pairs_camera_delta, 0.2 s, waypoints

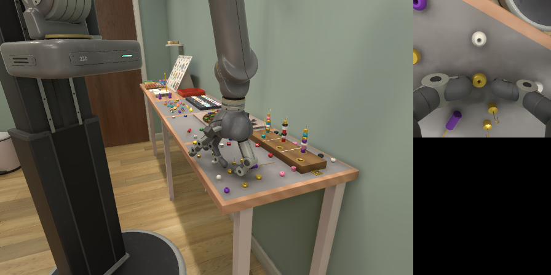R 64 87 664, -1 92 40, -70 -29 65, 19, tips 0 -23 158, 30 125 157, 0 19 160, -30 125 156. Base. Camera 1138, -3 -93 -36

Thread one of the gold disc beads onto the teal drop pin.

position x=+1 y=+7 z=+2 rotation rx=+0.0 ry=+0.1 rz=-0.1 grip=-7 thumb thumb_x=+0 thumb_y=+3 thumb_z=+0 index index_x=+0 index_y=+0 index_z=+0 middle middle_x=+0 middle_y=-5 middle_z=+0 ring ring_x=+0 ring_y=+0 ring_z=+0 | base forward=+0 left=+0 turn_left=+0.0
